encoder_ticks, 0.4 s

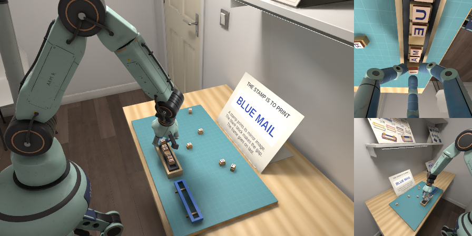R joints 8 20 124 41 40 163, 364 49 82, -3 41 -91, -90 39 20, 19, tips 0 -19 146, 18 10 147, -11 6 144. Torso joints 252. Base. Camera 169 -698 755, 26 76 -60, 94 -35 -3
2135,2280,3458,2516,2499,3906,19,0,-19,146,18,10,147,-11,6,144,252,0,0,2048

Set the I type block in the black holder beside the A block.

2140,2280,3470,2540,2483,3909,4,0,-16,144,13,5,145,-11,6,144,252,0,0,2048
